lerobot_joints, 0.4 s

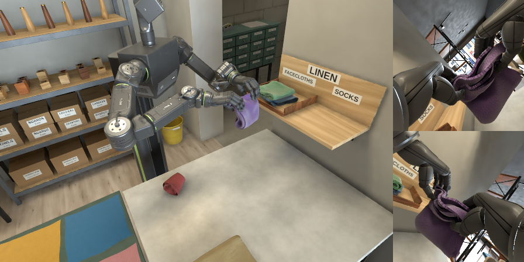R joints 56 62 -63 134 4 -52 76, 539 -146 424, 66 23 -71, 69 17 70, 11, tips 15 30 103, 18 54 105, 3 53 105, -11 49 103, -23 49 92. L joints 44 12 -45 113 8 -57 32, 569 -70 432, 59 -37 -72, -61 38 -70, 7, tips 13 -32 102, 18 -52 105, 3 -52 104, -11 -48 102, -23 -50 92. Torso joints 830. Base. Camera 759 -935 907, -38 72 -58, 90 42 -8
{"right_j1.pos": 56.3, "right_j2.pos": 62.1, "right_j3.pos": -62.8, "right_j4.pos": 133.6, "right_j5.pos": 3.8, "right_j6.pos": -52.4, "right_j7.pos": 76.0, "right_grip.pos": 14, "right_thumb_x.pos": 14.8, "right_thumb_y.pos": 29.8, "right_thumb_z.pos": 103.3, "right_index_x.pos": 17.7, "right_index_y.pos": 53.8, "right_index_z.pos": 105.2, "right_middle_x.pos": 3.4, "right_middle_y.pos": 53.1, "right_middle_z.pos": 105.4, "right_ring_x.pos": -10.9, "right_ring_y.pos": 48.7, "right_ring_z.pos": 102.9, "right_little_x.pos": -23.0, "right_little_y.pos": 49.4, "right_little_z.pos": 91.6, "left_j1.pos": 44.0, "left_j2.pos": 12.4, "left_j3.pos": -45.1, "left_j4.pos": 112.6, "left_j5.pos": 7.9, "left_j6.pos": -57.1, "left_j7.pos": 32.2, "left_grip.pos": 9, "left_thumb_x.pos": 13.4, "left_thumb_y.pos": -32.0, "left_thumb_z.pos": 102.4, "left_index_x.pos": 17.6, "left_index_y.pos": -52.3, "left_index_z.pos": 105.0, "left_middle_x.pos": 3.0, "left_middle_y.pos": -51.7, "left_middle_z.pos": 104.4, "left_ring_x.pos": -10.9, "left_ring_y.pos": -48.0, "left_ring_z.pos": 102.4, "left_little_x.pos": -23.4, "left_little_y.pos": -49.7, "left_little_z.pos": 91.7, "t1.pos": 830.2, "forward.pos": 0.0, "left.pos": 0.0, "turn_left.pos": 0.0}

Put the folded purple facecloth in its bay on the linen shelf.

{"right_j1.pos": 66.1, "right_j2.pos": 56.1, "right_j3.pos": -60.4, "right_j4.pos": 132.1, "right_j5.pos": 15.9, "right_j6.pos": -58.4, "right_j7.pos": 69.4, "right_grip.pos": 0, "right_thumb_x.pos": 13.4, "right_thumb_y.pos": 38.0, "right_thumb_z.pos": 100.6, "right_index_x.pos": 17.5, "right_index_y.pos": 47.3, "right_index_z.pos": 103.3, "right_middle_x.pos": 3.6, "right_middle_y.pos": 49.8, "right_middle_z.pos": 104.2, "right_ring_x.pos": -10.8, "right_ring_y.pos": 47.6, "right_ring_z.pos": 102.6, "right_little_x.pos": -23.0, "right_little_y.pos": 49.3, "right_little_z.pos": 91.6, "left_j1.pos": 51.3, "left_j2.pos": 13.3, "left_j3.pos": -40.7, "left_j4.pos": 113.8, "left_j5.pos": 15.1, "left_j6.pos": -63.7, "left_j7.pos": 30.8, "left_grip.pos": 0, "left_thumb_x.pos": 13.9, "left_thumb_y.pos": -37.6, "left_thumb_z.pos": 100.6, "left_index_x.pos": 17.1, "left_index_y.pos": -47.4, "left_index_z.pos": 103.8, "left_middle_x.pos": 3.1, "left_middle_y.pos": -49.9, "left_middle_z.pos": 103.7, "left_ring_x.pos": -10.8, "left_ring_y.pos": -48.3, "left_ring_z.pos": 102.1, "left_little_x.pos": -23.3, "left_little_y.pos": -49.7, "left_little_z.pos": 91.7, "t1.pos": 830.2, "forward.pos": -0.1, "left.pos": 0.1, "turn_left.pos": 0.0}
